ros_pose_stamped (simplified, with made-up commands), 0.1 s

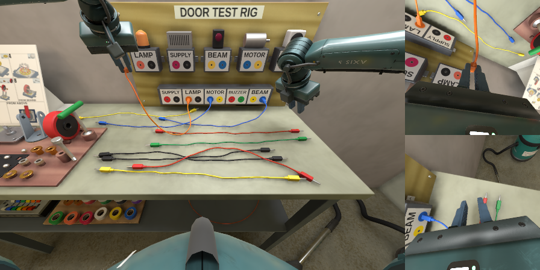R 553 -336 96, 25 -51 -82, -90 -43 -1, 24. L 579 240 222, 54 16 -82, -29 96 0, 11. Base. Head 0 40. Camera 114 0 335, 77 0 -64, 0 -100 0
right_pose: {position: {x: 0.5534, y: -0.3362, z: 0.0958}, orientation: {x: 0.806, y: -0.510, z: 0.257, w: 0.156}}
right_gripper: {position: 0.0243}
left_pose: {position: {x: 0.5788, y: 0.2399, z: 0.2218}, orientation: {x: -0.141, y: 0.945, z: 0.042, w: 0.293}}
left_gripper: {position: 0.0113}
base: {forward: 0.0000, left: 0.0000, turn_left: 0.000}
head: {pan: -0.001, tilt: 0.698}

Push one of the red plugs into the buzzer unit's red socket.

right_pose: {position: {x: 0.5436, y: -0.3442, z: 0.0927}, orientation: {x: 0.771, y: -0.562, z: 0.242, w: 0.175}}
left_pose: {position: {x: 0.6018, y: 0.2379, z: 0.2197}, orientation: {x: -0.064, y: 0.953, z: 0.019, w: 0.295}}
left_gripper: {position: 0.0000}
base: {forward: 0.0002, left: 0.0000, turn_left: 0.000}
head: {pan: -0.003, tilt: 0.697}
